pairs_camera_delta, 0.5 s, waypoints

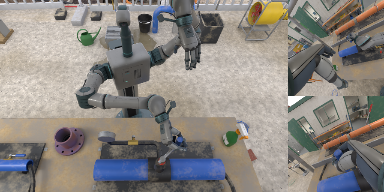R 173 212 681, 82 54 17, -39 76 -52, 0, tips 17 46 119, 23 65 122, 6 49 122, -8 29 72, -18 31 65. L 165 -160 687, 0 56 83, -37 -76 52, 93, tips 15 10 122, 21 -103 119, 4 -105 123, -13 -106 119, -28 -102 98. Camera 1062, 0 -56 -83

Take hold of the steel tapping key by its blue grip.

R: position x=+0 y=+99 z=-68 rotation rx=-1.1 ry=+2.2 rz=-1.6 grip=+1 thumb thumb_x=+0 thumb_y=+8 thumb_z=-3 index index_x=+0 index_y=-1 index_z=+0 middle middle_x=-1 middle_y=-4 middle_z=-2 ring ring_x=+0 ring_y=-1 ring_z=-7 little little_x=+1 little_y=+0 little_z=-7 | L: position x=+0 y=+2 z=-1 rotation rx=+0.1 ry=+0.0 rz=+0.1
